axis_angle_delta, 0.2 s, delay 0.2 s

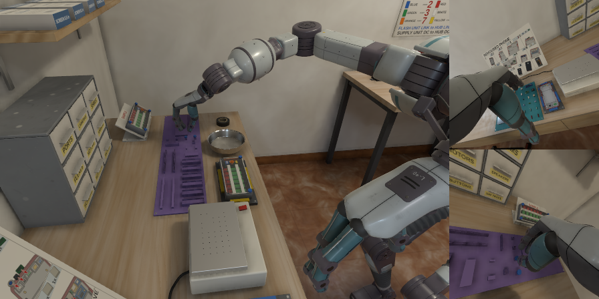R 766 -622 69, 6 -5 -100, 76 -65 8, 14, tips 22 41 153, 33 75 155, 9 75 155. L 665 189 271, 0 0 -100, -100 0 0, 119, tips 22 14 152, 30 -130 154, 6 -130 154. Base. Camera 925 360 621, -26 -79 -56, -95 31 0

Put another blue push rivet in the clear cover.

right position: 0.1 0.0 -2.9; gripper: 1.4; thumb: 0.0 -0.1 0.1; index: 0.0 0.0 0.0; middle: 0.0 0.1 0.0
left position: 0.0 0.0 0.0
base: 0.0 0.0 0.0
